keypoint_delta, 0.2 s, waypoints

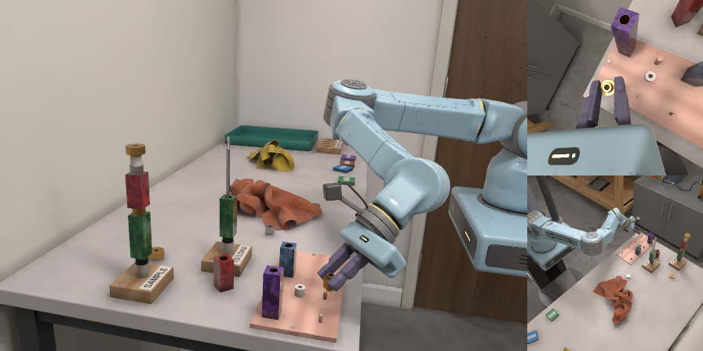R 107 325 580, -71 64 -30, -39 1 92, 19. Base. Camera 399, 1 29 96, 100 -3 0

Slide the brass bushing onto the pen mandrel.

R484467517485500532503500498 B500500500
